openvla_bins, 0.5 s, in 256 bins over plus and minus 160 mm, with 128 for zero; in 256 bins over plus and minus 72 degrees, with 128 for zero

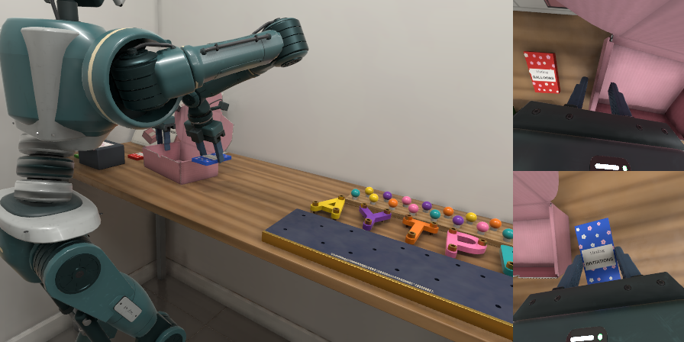R -137 -47 1043, 14 78 61, 83 24 -50, 58. L -354 -96 1297, -2 93 36, 72 26 -64, 38. Base. Camera 408, 7 -95 -31

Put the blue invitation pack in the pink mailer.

132 132 119 130 126 125 106 127 139 131 129 128 127 83 128 128 128
